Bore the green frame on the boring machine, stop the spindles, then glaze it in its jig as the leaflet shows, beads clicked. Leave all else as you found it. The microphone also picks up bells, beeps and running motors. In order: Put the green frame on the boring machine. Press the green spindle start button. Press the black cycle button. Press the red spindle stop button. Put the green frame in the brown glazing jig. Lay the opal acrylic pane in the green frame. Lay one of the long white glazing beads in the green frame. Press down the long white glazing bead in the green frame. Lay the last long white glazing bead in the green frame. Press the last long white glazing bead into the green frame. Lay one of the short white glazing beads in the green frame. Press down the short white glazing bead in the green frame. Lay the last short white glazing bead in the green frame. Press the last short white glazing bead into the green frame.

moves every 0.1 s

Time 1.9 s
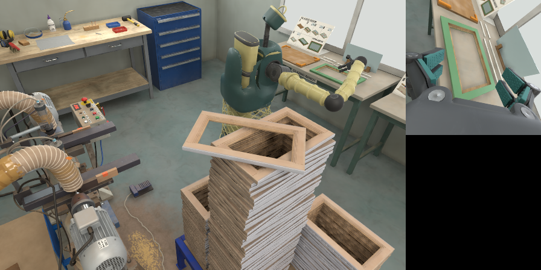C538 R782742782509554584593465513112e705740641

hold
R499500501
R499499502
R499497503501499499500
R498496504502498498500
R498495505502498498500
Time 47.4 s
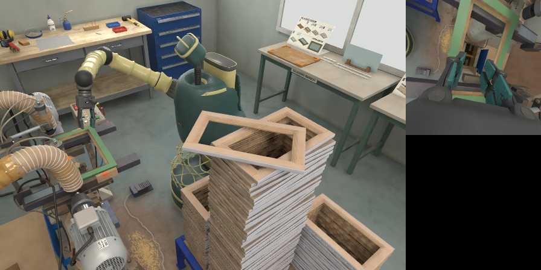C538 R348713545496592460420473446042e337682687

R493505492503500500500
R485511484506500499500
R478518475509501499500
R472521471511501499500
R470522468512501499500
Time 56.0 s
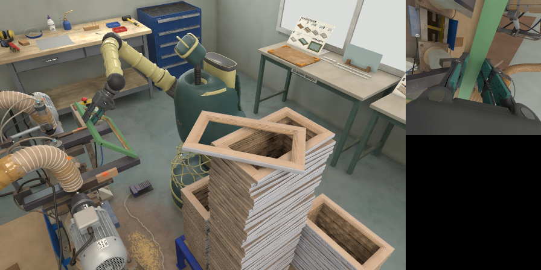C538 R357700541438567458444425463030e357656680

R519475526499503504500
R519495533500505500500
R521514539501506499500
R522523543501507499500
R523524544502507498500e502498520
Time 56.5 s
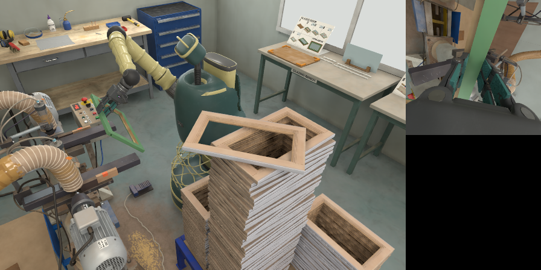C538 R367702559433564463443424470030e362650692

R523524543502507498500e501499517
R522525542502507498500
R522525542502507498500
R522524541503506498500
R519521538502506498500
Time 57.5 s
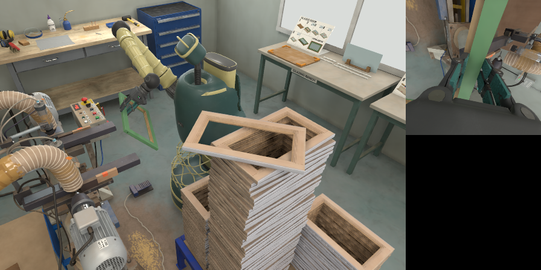C538 R385723594429567479436426480030e366647705

hold
R500499500500500499500
hold
B494500498
B483500494
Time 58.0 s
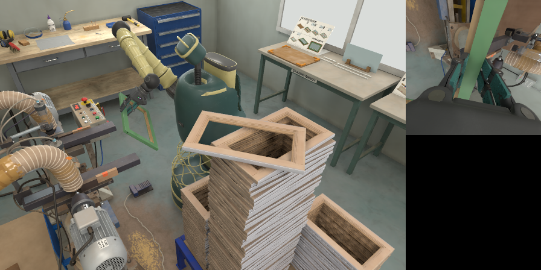C538 R385723595429567479435426480030e367647706

B471500490
B460501486
B452501482
R502498501 B444501481
B438501479
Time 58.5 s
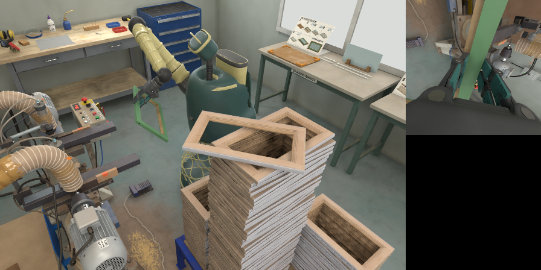C538 R402723619428567484435426485030e388647727

R503497502 B437501478
B437501477
B439501478
B443501479
B451501482
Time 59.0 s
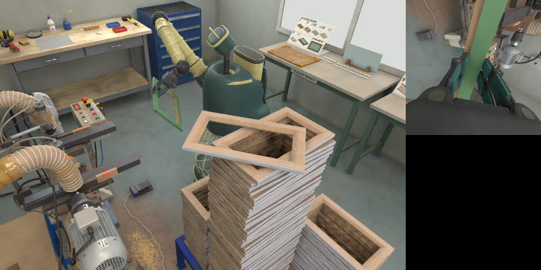C538 R425723647426567490434426490030e421647756

R500499498 B461501486
R498501497500500499500 B471500491
B483500495
R500499499 B493500496
B494500492
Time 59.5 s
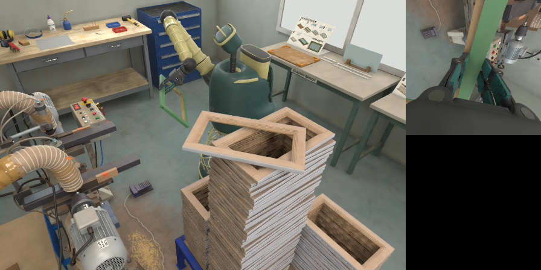C538 R433723655426567491433426492030e435647767

B488500483
B482501473
R503497502 B475501465
B468501457
B462502449
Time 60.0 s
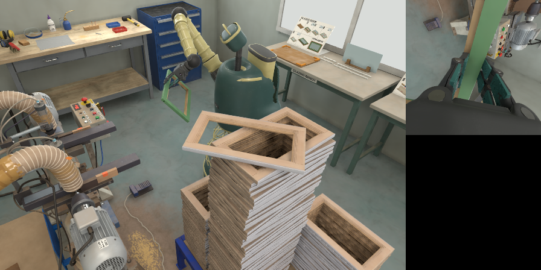C538 R440723677426567501433426501030e453647785

B457503441
B452503437
R501499500 B447503432
R502498500500501500500 B445504427
R502498500 B443504423
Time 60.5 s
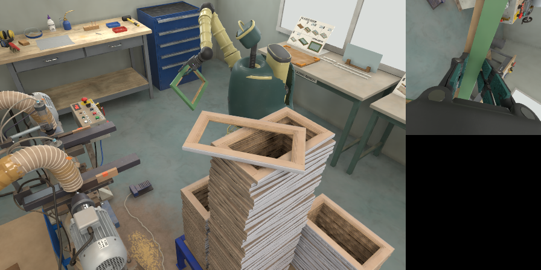C538 R463723719429567521436425519030e503647818

R501498500500500499500e497503502 B441504422
B441505422
B441505421
B443504427
B445504430
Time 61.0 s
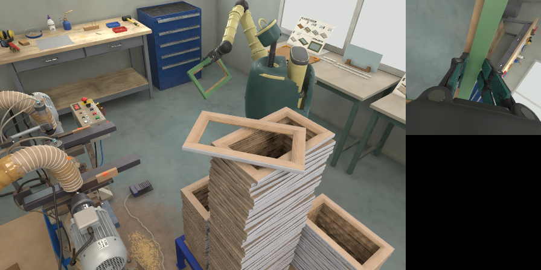C538 R503723756438567541444426537030e569648841

B447504430
R502498499 B451504435
B457503444
R498500498 B462502452
B468502458
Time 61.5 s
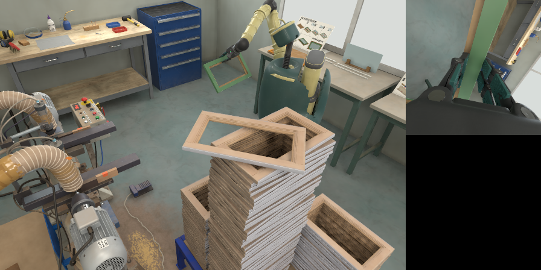C538 R539723776449567554454426548030e625648843

B475502466
R499499499 B482501477
B488501486
R499499498 B495501493
B500501494
